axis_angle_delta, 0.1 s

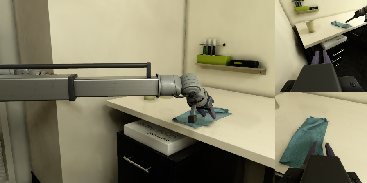R 928 -650 775, 76 16 -63, 21 -98 0, 30. L 629 -125 828, 82 -41 -41, -45 -89 0, 13. Camera 149 -1140 1068, 63 74 -22, 76 -65 0

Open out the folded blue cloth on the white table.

right position: 0.1 0.2 -1.1; rotation: -0.16 0.77 -0.62 4.0
left position: 0.0 0.0 0.0; rotation: -0.47 -0.88 -0.11 0.1
